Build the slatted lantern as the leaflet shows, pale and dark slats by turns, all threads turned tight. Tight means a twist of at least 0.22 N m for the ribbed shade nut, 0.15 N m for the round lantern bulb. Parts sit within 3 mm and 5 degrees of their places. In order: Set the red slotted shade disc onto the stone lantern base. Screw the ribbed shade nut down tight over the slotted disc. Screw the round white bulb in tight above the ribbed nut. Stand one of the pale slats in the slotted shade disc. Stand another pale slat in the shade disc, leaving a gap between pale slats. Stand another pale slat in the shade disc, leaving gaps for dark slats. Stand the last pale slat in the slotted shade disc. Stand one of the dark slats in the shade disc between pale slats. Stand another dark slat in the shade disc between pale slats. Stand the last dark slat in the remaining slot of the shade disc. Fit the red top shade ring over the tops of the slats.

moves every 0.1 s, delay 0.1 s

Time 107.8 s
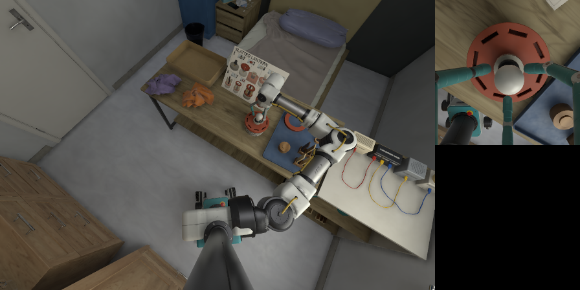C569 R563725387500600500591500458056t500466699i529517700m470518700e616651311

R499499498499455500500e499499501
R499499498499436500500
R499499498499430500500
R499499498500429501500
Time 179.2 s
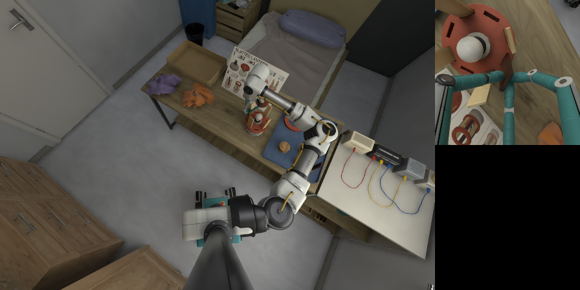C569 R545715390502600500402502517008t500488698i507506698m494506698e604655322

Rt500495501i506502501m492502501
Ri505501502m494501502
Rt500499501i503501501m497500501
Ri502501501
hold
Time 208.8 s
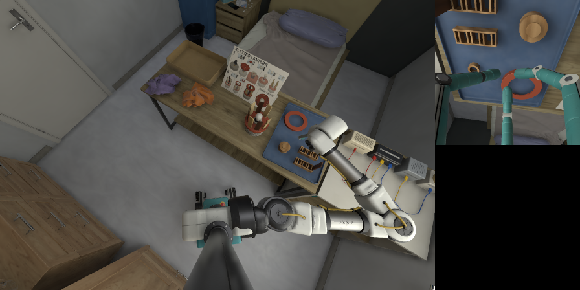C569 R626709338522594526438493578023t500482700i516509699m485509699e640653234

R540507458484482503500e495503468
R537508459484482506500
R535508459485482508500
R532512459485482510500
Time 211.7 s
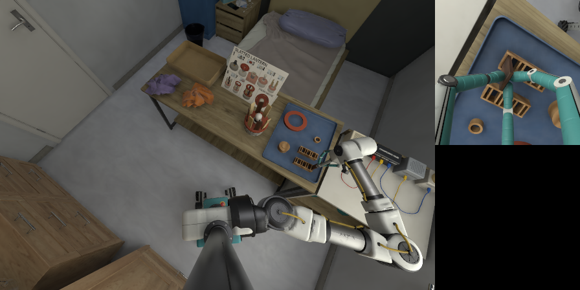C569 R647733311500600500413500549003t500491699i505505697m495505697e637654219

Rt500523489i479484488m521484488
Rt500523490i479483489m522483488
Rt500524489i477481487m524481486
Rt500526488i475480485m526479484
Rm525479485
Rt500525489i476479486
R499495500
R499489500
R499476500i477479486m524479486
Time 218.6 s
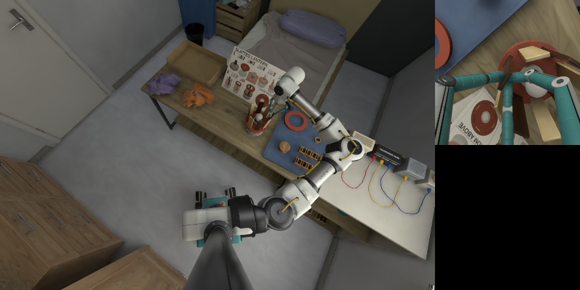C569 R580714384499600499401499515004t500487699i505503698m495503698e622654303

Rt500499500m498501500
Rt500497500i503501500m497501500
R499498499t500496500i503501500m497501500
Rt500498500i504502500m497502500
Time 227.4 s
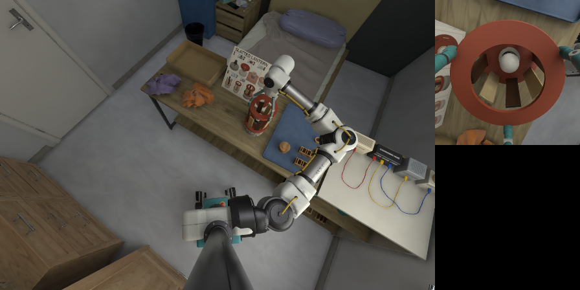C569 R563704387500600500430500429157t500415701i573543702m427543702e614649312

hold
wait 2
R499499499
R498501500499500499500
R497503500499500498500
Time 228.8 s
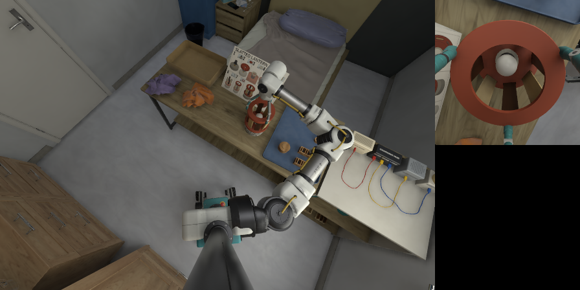C569 R563708386505600502430504429157t500415701i573543702m427544702e615651312

R505500501503500504500
R503500503501500505500
R501499504500500505500
R500499503498500505500
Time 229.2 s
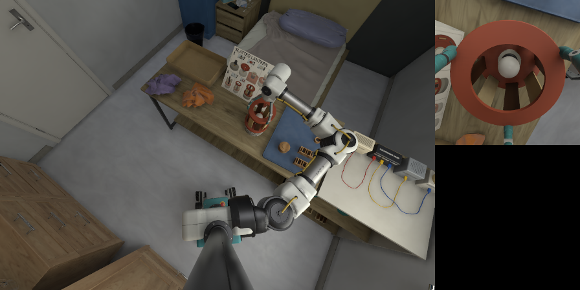C569 R564709387500600504430503429157t500415701i573543702m427544702e617651310

R498498503497500504500
R496498502496500503500
R495498502495500501500
R494498500495500500500
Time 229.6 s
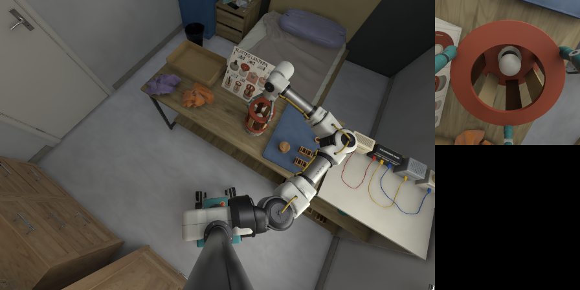C569 R563709388495600501430498429157t500415701i573543702m427544702e616652311

R494498498495500498500
R495498497497500497500
R496498496498500495500
R497498496499500495500
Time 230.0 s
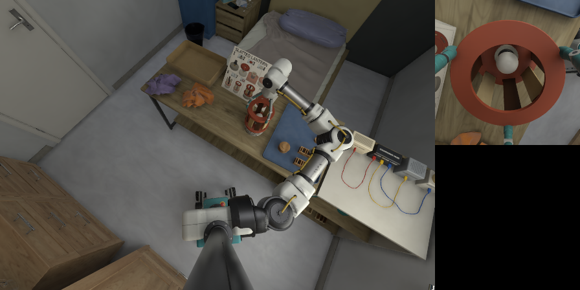C569 R562709388497600496430495429157t500415701i573543702m427544702e613651314

R498498495500500494500
R500499495502500496500
R501500495504500497500
R502501497504500500500
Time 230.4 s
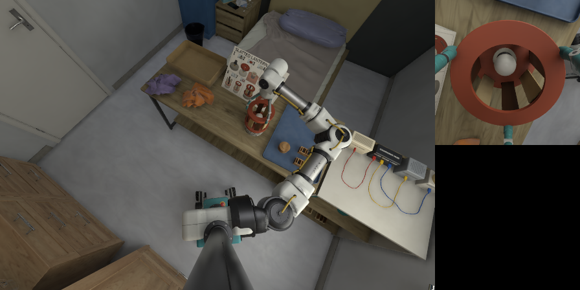C569 R562709386502600496430499429157t500415701i573543702m427544702e612651315

R502502499503500502500
R501502501
R500502501501500502500
R500502500
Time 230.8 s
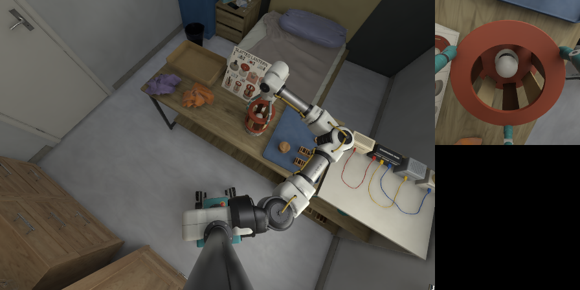C569 R563710387501600499430500429157t500415701i573543702m427544702e614652313

R500503499500500501500
R499504498i455474503m541478503
R499505499
R499505499
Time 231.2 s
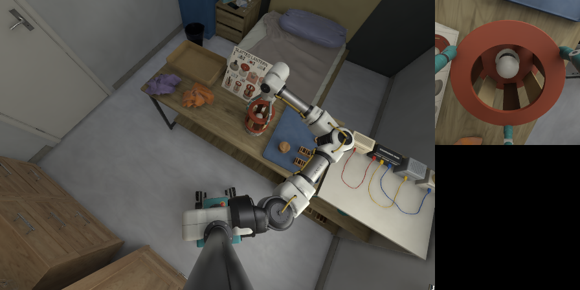C569 R563712387500600499430500429157t500415701i573543702m427544702e615652312

hold
hold
R499499499500500500500
hold
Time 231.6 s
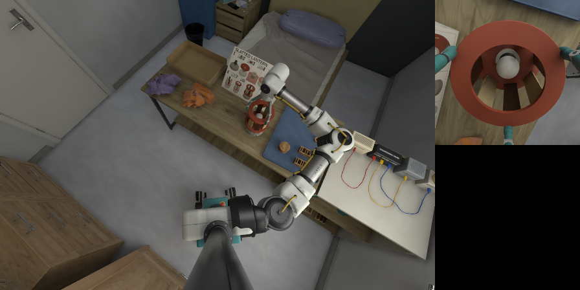C569 R563712387500600500430500429157t500416701i572544702m427544702e615653313

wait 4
Rt500519503i471483504m527485504
Rt500504501i493496502m506497502
Rt500499500i501500500m499500500
Rt500499500i501501500m499501500
Rt500499500i501501500m499501500
Rt500498501i501501501m499501501
Rt500498501i501501501m499501501
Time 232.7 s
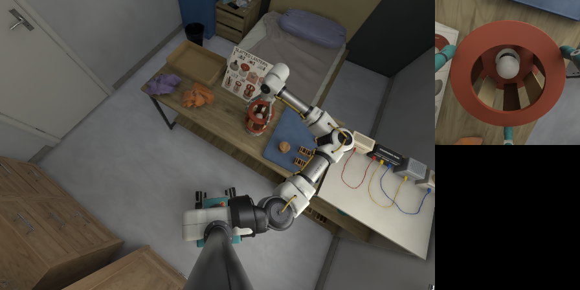C569 R563712387500600500430500429163t500412701i575546702m424546701e615653312

Rt500498500i501500500m499500500
Rt500496499i503500499m497501499
Rt500495498i504501498m496501498
Ri505501498m496501498
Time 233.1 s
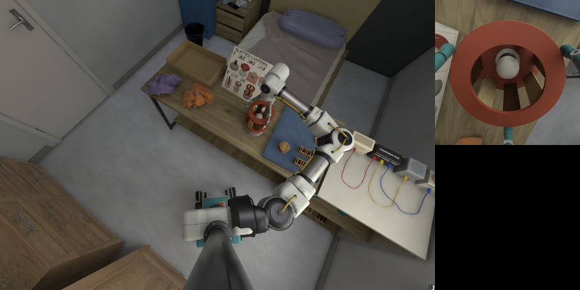C569 R563712387500600500430500429171t500407701i579546701m421547701e615653312

Rt500498499m497501499
Rt500499500i502501499
Rt500499500
Rt500498500i502501500m499500500
R499495498t500499500
R499491498
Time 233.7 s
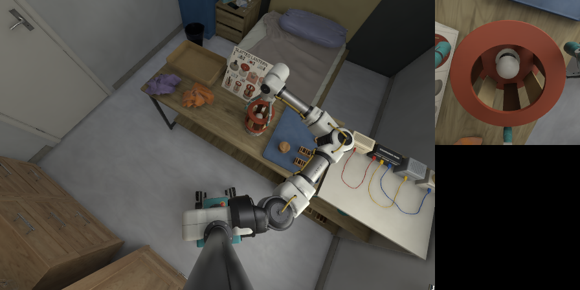C569 R563712387500600500430500429175t500404700i584548700m417548700e615653312

R499482499
R499472499
R503461495503500499500
R509453489507500497500
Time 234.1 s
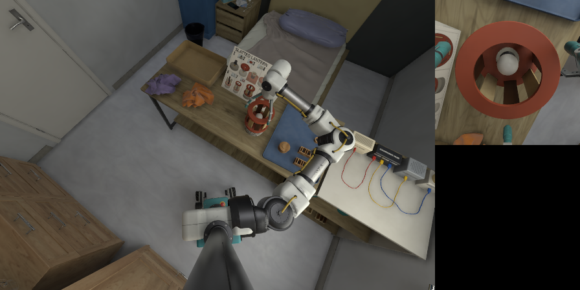C569 R563704387500600501430500429175t500404700i584548700m417548700e615650312

R516453481512500496500
R521459476516500495500
R526467472519500494500
R529473470520500493500
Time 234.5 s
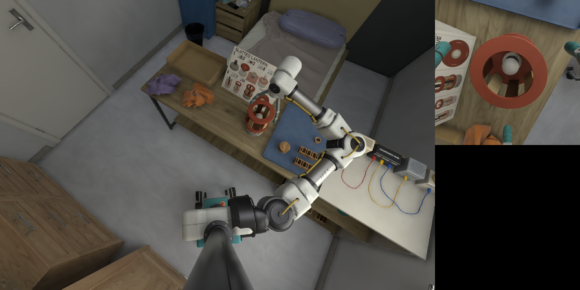C569 R570691382505598517430516430175t500404700i584548700m417548700e623647302

R531477469518500494500
R532482469515500495500
R528487474509500497500
R521492480505500498500
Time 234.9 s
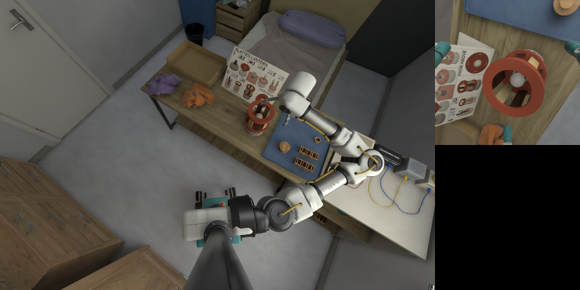C569 R581684374511593535432533435175t500404700i584548700m417548700e632648286

R512496488
R505498494
hold
hold
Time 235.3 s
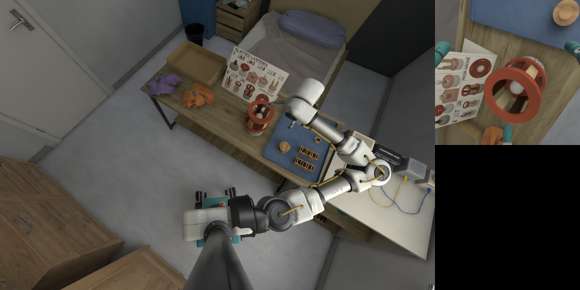C569 R584683371512592537432534435175t500404700i584548700m417548700e634649282

hold
hold
hold
hold
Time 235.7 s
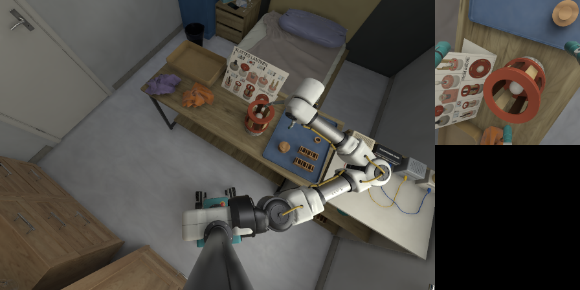C569 R584683371512592537432534435175t500404700i584548700m417548700e634649282

hold
hold
hold
hold
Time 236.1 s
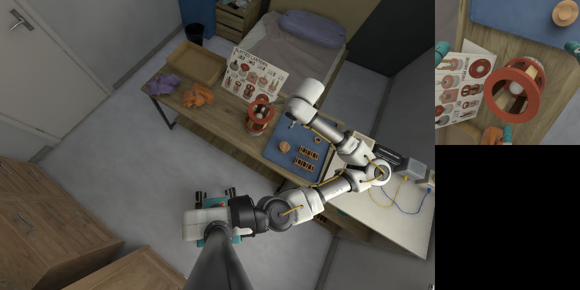C569 R584683371512592537432534435175t500404700i584548700m417548700e634649282

done
